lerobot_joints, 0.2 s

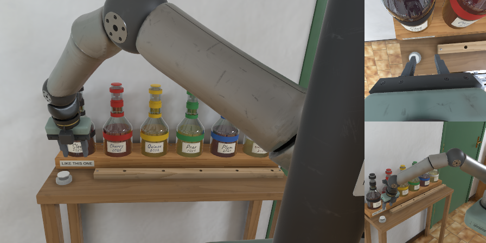R joints -59 57 -20 72 2 41 50, 546 475 840, 34 -1 -94, -3 -100 1, 46. Torso joints 496. Base. Camera -205 273 1228, 92 -14 -35, -13 -99 6
{"j1.pos": -59.3, "j2.pos": 56.5, "j3.pos": -20.0, "j4.pos": 71.8, "j5.pos": 1.6, "j6.pos": 40.9, "j7.pos": 50.1, "grip.pos": 42, "t1.pos": 496.4, "forward.pos": 0.0, "left.pos": 0.0, "turn_left.pos": 0.0}

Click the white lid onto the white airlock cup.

{"j1.pos": -60.1, "j2.pos": 62.7, "j3.pos": -19.7, "j4.pos": 64.1, "j5.pos": 2.0, "j6.pos": 42.7, "j7.pos": 52.6, "grip.pos": 42, "t1.pos": 496.5, "forward.pos": 0.0, "left.pos": -0.1, "turn_left.pos": 0.0}
